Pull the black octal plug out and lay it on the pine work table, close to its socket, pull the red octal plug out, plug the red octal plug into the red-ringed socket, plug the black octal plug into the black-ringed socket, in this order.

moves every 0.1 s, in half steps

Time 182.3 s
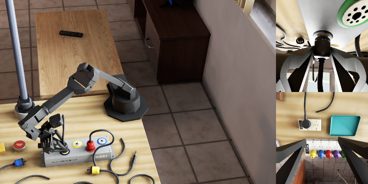C540 R302813507500600501596500529066 L442841567571569514479502598031

L514544483
L511542485
L496538502502500501500
L485538519500502500500
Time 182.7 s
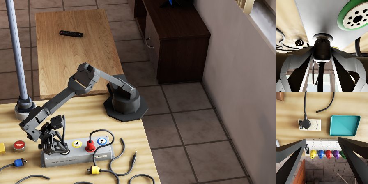C540 R302813507500600501596500529066 L442842567570570515478501598030

L482538520
L484534516
L497528501506502501500
L509526484506500501500
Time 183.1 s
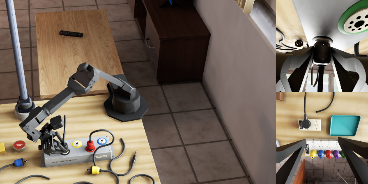C540 R302813507500600501596500529066 L442844567570570514477504597030

L513526482
L511526485
L497526501502500501500
L486526517
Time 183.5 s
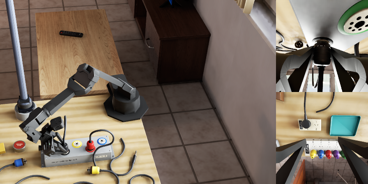C540 R302813507500600501596500529066 L442844567570570515478501598030

L482526520499502502500
L483528518
L490524510505504503500
L495522502
